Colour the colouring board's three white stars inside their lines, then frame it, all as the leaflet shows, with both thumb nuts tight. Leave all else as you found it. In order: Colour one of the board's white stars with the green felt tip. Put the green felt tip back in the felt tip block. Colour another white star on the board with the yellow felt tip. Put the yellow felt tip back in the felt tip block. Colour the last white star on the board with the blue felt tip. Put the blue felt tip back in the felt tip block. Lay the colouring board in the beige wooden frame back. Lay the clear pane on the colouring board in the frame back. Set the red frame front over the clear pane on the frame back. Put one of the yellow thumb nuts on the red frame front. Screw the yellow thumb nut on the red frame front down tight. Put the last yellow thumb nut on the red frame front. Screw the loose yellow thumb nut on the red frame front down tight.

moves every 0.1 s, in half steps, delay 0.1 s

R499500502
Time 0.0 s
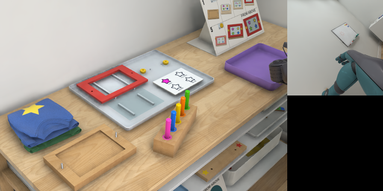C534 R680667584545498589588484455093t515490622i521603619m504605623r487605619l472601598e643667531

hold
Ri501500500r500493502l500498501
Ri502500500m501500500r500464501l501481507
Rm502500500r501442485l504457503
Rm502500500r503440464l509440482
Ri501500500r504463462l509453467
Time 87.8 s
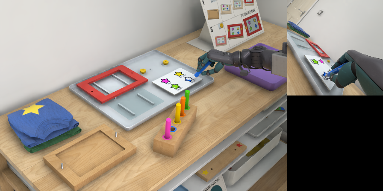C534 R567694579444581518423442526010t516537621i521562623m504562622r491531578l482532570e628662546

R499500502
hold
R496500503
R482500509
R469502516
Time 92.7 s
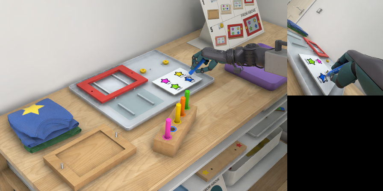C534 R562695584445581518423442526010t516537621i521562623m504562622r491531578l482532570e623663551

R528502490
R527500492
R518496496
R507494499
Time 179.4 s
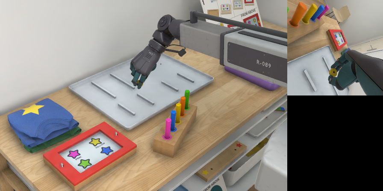C534 R503686540473594523450507414020t516529622i524563623m506563622r492529564l483531556e542631535

R481500454503466490500
R480500451501466489500
R481502450501464489500
R481502450501464489500
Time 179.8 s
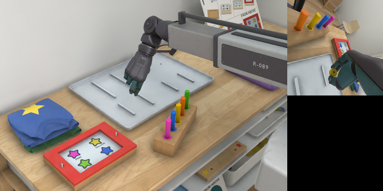C534 R499686529475595519475512404020t516529622i524563623m506563622r492529564l483531556e532630529

R480502449500466487500
R478502448500466487500
R477502445498466487500
R478502443498466487500t500513497m500494498
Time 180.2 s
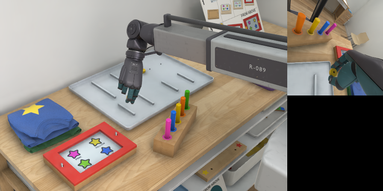C534 R494687517480597514503515401020t516529622i524563623m506563622r492529564l483531556e519629522

R476504442496466487500
R475504440495466484500
R474504437495468484500
R474504437494470486500t502514496i499495499
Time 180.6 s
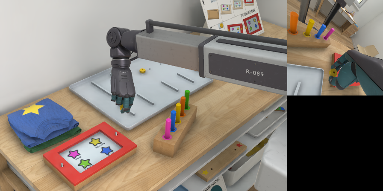C534 R490688503488599507530511405020t514528623i524563623m506563622r492529564l483531556e505630512

R475504440494474486500
R479504446493478487500
R481504458494484490500
R486502470495490493500
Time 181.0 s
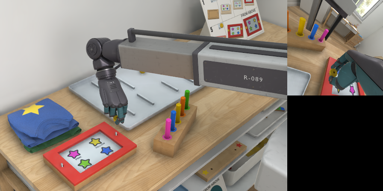C534 R485689490497600502548503412020t514528623i523563623m506564623r492529564l483531556e492632501

R493502483496494495500
hold
R501500503t503514496
hold
